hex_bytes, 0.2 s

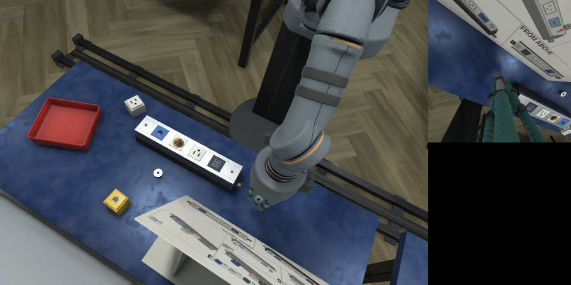R 165 682 223, 0 100 0, -70 0 -71, 22. Camera 751, 7 87 48, 100 -8 0

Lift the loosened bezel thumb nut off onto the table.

87880B9638027FCB9BDE9
